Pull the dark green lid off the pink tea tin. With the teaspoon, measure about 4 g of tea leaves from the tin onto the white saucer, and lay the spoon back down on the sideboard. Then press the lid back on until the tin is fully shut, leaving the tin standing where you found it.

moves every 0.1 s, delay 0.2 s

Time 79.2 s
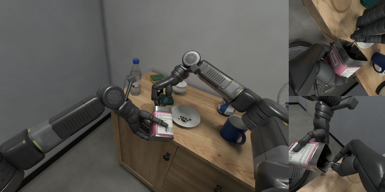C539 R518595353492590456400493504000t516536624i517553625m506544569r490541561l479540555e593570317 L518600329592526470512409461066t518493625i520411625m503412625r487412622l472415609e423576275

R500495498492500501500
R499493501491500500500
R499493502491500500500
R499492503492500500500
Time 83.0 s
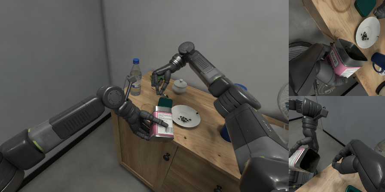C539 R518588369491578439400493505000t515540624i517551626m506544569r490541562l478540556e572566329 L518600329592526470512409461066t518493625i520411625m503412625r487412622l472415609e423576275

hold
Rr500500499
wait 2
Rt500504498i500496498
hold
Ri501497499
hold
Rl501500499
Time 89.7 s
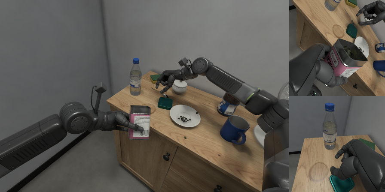C539 R523599390451585481458496591015t515526624i515569626m506543574r490540566l479539559e600565313 L496601332592537489510450414066t518493625i520411625m503412625r487412622l472415609e399581260

R503509518500531497500 L479499502518501499500
R502509518500531497500 L479499502518500499500
R502508518499531497500 L479499501517500499500
R503508518499530497500 L479500501517500499500
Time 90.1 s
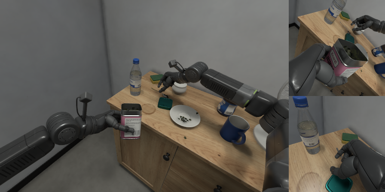C539 R524604399452588504502497600014t515527625i515569626m506543574r490540566l479539559e599566314 L487601334592538498509474404066t518493625i520411625m503412625r487412622l472415609e392588251

R503508518499531497500 L480499501516501499500
R503508518499530496500 L482499501515501499500
R502508517499529497500e468506519 L486498501512501499500
R502507516498527497500 L490499501509500499500
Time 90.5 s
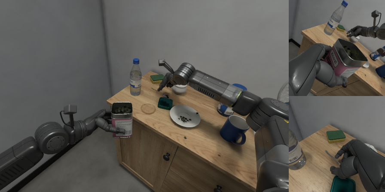C539 R526607407460589520541498591014t515527625i515569626m506543574r490540566l479539559e590569320 L480601335593536506508496400066t518493625i520411625m503412625r487412622l472415609e389591244

R501505513499522498500 L495498500
R501503509499516499500 L498499499502500500500
L499498498
hold
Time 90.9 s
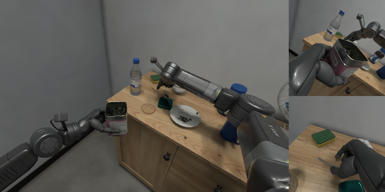C539 R527610414471591530568498573014t515527625i515569626m506543574r490540566l479539559e580571325 L476601336593535509508506400066t518493624i520411625m503412625r487412622l472415609e389593242

R500499499500501499500
hold
R499499499500500500500
hold
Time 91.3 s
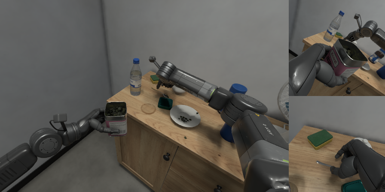C539 R528611415473591531572498570014t515527625i515569626m506543574r490540566l479539559e578571326 L476601336593535509507506400066t518493624i520411625m503412625r487412622l472415609e389593242

R500498498 L500498499
R500500498
R500507497500502500500
R500514496500504500500
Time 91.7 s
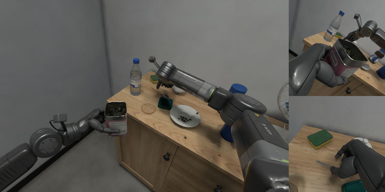C539 R528611415473591531572498570014t515527625i515569626m506543574r490540566l479539559e578571326 L476601336593535509507506400066t518493625i520411625m503412625r487412622l472415609e389593242

R500519495500504500500
R500519496500503500500
R500515497500502499500
R500509499
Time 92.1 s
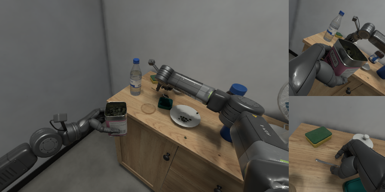C539 R528617414474591532575498567014t515527625i515569626m506543574r490540566l479539559e578574325 L476601336593535509507506400066t518493624i520411625m503412625r487412622l472415609e389593242

R499504499
R500502498500500500500
hold
Rt500499500
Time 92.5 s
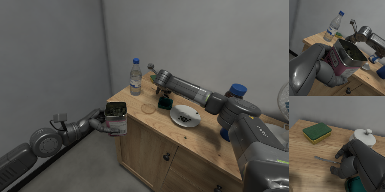C539 R528620414475591532575497566014t515527625i515569626m506543574r490540566l479539559e577575325 L476601336593535509507506400066t518493624i520411625m503412625r487412622l472415609e389593242

hold
Rt499503500i500497500
Rt499505500i500495500
hold
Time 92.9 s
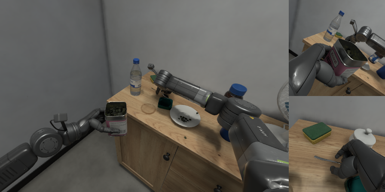C539 R528620414475591532575498566014t516527624i515569626m506543574r490540566l479539559e577575326 L476601336593535509507506400066t518493625i520411625m503412625r487412622l472415609e389593243

Rt500506500i501495500
Rt499506500i501495500
Rt499506499i501495500
Rt499507499i500495500
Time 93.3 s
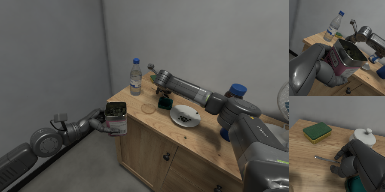C539 R528620414475591532575498566008t516531625i515563626m506543574r490540566l479539559e577575326 L476601336593535509507506400066t518493624i520411625m503412625r487412622l472415609e389593243

Rt499507499i500495500
Ri501495500
R500501499t498505500i501494500
R500500499t498502500i500496500
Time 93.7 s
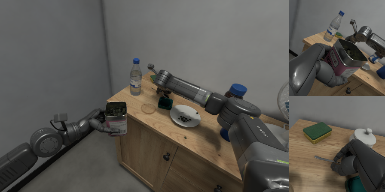C539 R528620414475591532575498566000t517537625i516557626m506543574r490540566l479539559e577575326 L476601336593535509507506400066t518493624i520411625m503412625r487412622l472415609e389593243

R500498499t499505498i501494498m500500499r500500499
R501495499t500509496i502490496m500500497r500500497l501501498
R500489499t500510496
R500483499t500508497i500497498m500500497r500500497l501500497
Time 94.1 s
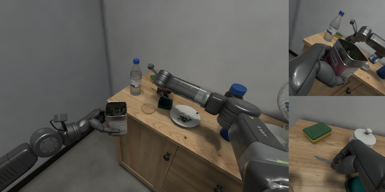C539 R528620414475591532575498566000t516536625i517553626m506544574r490540566l479539559e577575326 L476601336593535509507506400066t518493624i520411625m503412625r487412622l472415609e389593243

R499481498t500507499i500499500m500500497r500500497l500500498e500491502
R500480499i500498499m500500497l500500498
R500481499t500508499i500496499m500500497r499501498
R500484498t501508498i501494498l500501498
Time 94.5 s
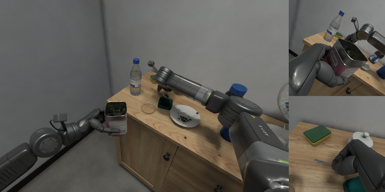C539 R528616414475592532575498566000t515538624i517549625m506544570r491540562l479539556e577573326 L476601336593535509507506400066t518493624i520411625m503412625r487412622l472415609e389593242

R499486498t501508497i501492497m500501498r500501498
R499489499t501509497m500501498r500501498l500501498
Rt501510497i502490497m500500497r500501498l500501498
Rt501505499i501495499m500500498
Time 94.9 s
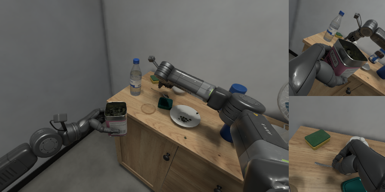C539 R528610414475591532575498566000t515541624i517551626m506544567r490541560l479540554e578571326 L476602336593535509507506400066t518493624i520411625m503412625r487412622l472415609e389593242

Ri501496499m500500501r500501500l500500501
Rt501504498m500500502r500500501
Rt500504498i500497499m500500503r500499502l501499502
Rm500499503r500499502l501499502
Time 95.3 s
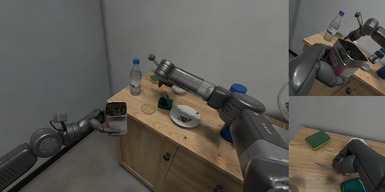C539 R528609414475592532575498566000t515540625i517551626m506544566r490542558l478541553e577570326 L476602336593535509507506400066t518493624i520411625m503412625r487412622l472415609e389593242

Ri501496499m500500502
Ri501497499
Rt501500499i500503500m500500501r500500502l500500501
Rt500491500i498513501m500500504l500499502
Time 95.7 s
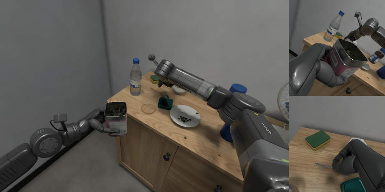C539 R528609414475592532575498566000t514539624i517550625m506544569r490541561l479540555e577570326 L476602336593535509507506400066t518493624i520411625m503412625r487412622l472415609e389593242

Rt500487500i497520502m500500505r500501503l500498503
Ri498515499m500500504r500500502l500499503
Ri499507499r500500502
hold
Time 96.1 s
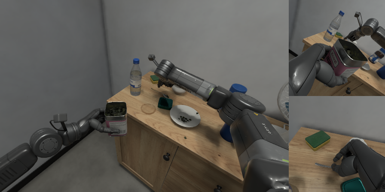C539 R528609414475592532575498566009t514530624i515564627m506544573r490541563l479538558e577570326 L476602336593535509507506400066t518493624i520411625m503412625r487412622l472415609e389593242

Rt501500500r500499501
R500500498r500499501
R501506497500498500500r500499501
R502513496500497500500
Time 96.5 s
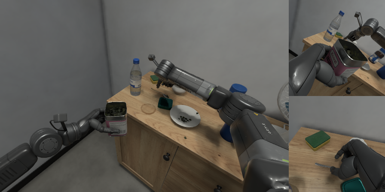C539 R528609414475592532575498566014t515526624i515567626m507544574r490540565l478539559e578570326 L476602336593535509507506400066t518493625i520411625m503412625r487412622l472415609e389593242

R503519496500496500500
R502521496501496500500
R501518497
R500514497
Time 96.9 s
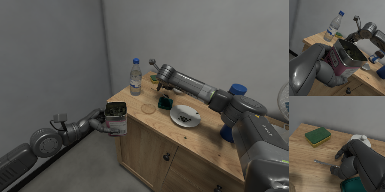C539 R529615413474591531572497569014t515527624i515567626m507544574r490540566l478539559e580573325 L476602336593535509507506400066t518493624i520411625m503412625r487412622l472415609e389593242

R500509498
R500506499
hold
Rt500501500
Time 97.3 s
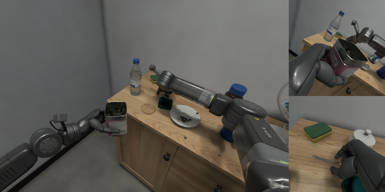C539 R529620412474591531572497570014t515527624i515567626m507544574r490540566l478539559e580575324 L476602336593535509507506400066t518493624i520411625m503412625r487412622l472415609e389593242

hold
hold
Ri500499500
R500500499500500500500t499504500i500495500
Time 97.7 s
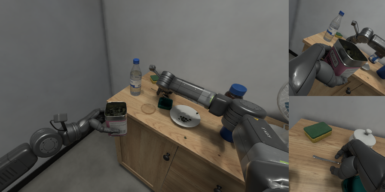C539 R529620413473591531572497570014t515527624i515567626m507544574r490540566l478539559e580575324 L476602336593535509507506400066t518493624i520411625m503412625r487412622l472415609e389593243

hold
Rt500505500i501495500
Rt500505500i501495500
Ri501495500
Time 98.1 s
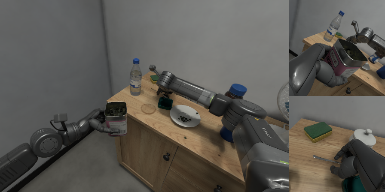C539 R529620413473591531572498570009t515529624i515563626m507544574r490540566l478539559e580575324 L476602336593535509507506400066t518493624i520411625m503412625r487412622l472415609e389593243

Rt499505500i500495500
Rt499505500i500495500
Rt499506500i500494500
Rt499506499i501494499
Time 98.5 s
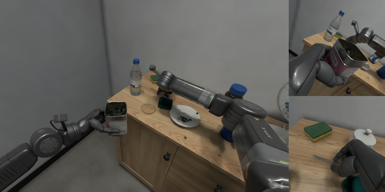C539 R529620413473591531572498570002t516533625i516557626m506544574r490540566l478539559e580575324 L476602336593535509507506400066t518493625i520411625m503412625r487412622l472415609e389593243

Rt499507499
R500499499t499504499i501495499
R500496499t499509497i501492497m500500498r500500498l501501499
R500491499t500510496i502489496m500500497r500500497l501501497
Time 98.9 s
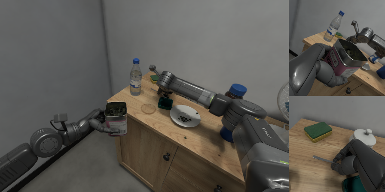C539 R529620413473591531572498570000t516536625i516554626m506544574r490540566l478539559e580575324 L476602336593535509507506400066t518493625i520411625m503412625r487412622l472415609e389593243

R500486499t500509497i501491497m500500497e501492502
R500482498t501506498i501494498m500500497r500500497l500500498 Le499496501
R500480498t501505498m500500497r500500497l500500498
R500480498t501505499i501494498m500500497r500501498l500501498
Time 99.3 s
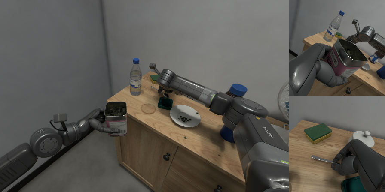C539 R529616412473591531572497570000t515537624i516553626m507544571r490540562l479540556e581572324 L476602336593535509507506400066t518493625i520411625m503412625r487412622l472415609e389593242

R500482499
R500484499
R499487499
R499492499
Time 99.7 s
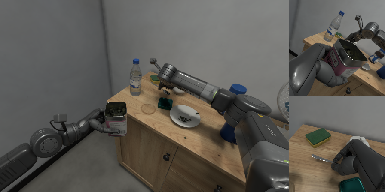C539 R529610413473591531572497570000t516536625i516553626m507544568r491541560l479540554e581570325 L476602336593535509507506400066t518493625i520411625m503412625r487412622l472415609e389593243

hold
hold
R500498498
hold
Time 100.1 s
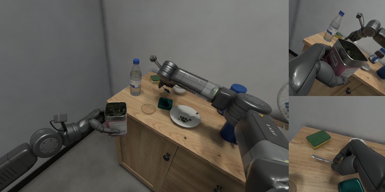C539 R529609413473591531572497570000t516536625i516553626m507544568r491541560l479541554e581570325 L476602336593535509507506400066t518493625i520411625m503412625r487412622l472415609e389593243

hold
R496498494500499500500
R492499489500497500500
R486499481500495500500
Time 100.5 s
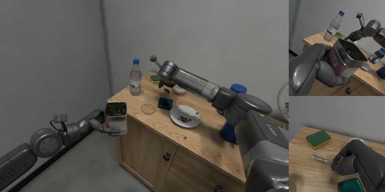C539 R528608412473591531571497570000t516536625i516553626m507544568r491541560l479541554e581570325 L476602336593535509507506400066t518493625i520411625m503412625r487412622l472415609e389593243

R483499476500494500500
R479499472500493500500
R477499470500492500500t502506498i501495499
R476500468500491500500
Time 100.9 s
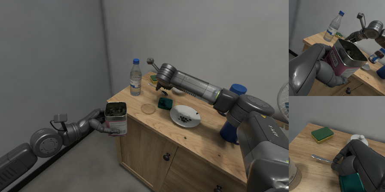C539 R522609404471591529566497575000t516536625i516553626m507544568r491541560l479541554e583571324 L476602336593535509507506400066t518493625i520411625m503412625r487412622l472415609e389593242

R476500468500491500500
R476499468500492500500e501499500
R476499468499492500500
R477501470499492500500
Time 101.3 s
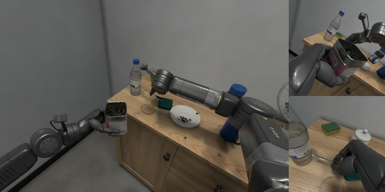C539 R513609392468591526557497582000t517536625i517553626m507544568r491541560l479541554e584572323 L476602336593535509507506400066t518493625i520411625m503412625r487412622l472415609e389593243

R478503472500492500500
R482507477500494500500
R487510482500496500500
R492514489500497500500
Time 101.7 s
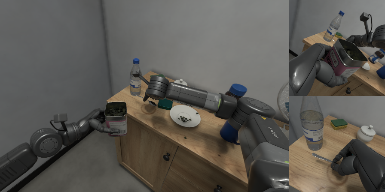C539 R505610382466591522549497587000t517536625i517553626m507544568r491541560l479541554e584572323 L476602336593535509507506400066t518493625i520411625m503412625r487412622l472415609e389592243

R496516494
R499515497
R500513498
R500508499
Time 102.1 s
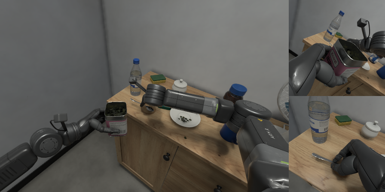C539 R502617379465591521547497588000t517536625i517553626m507544568r491541560l479541554e583576322 L476602336593535509507506400066t518493625i520411625m503412625r487412622l472415609e389592243

R500506499
hold
hold
hold
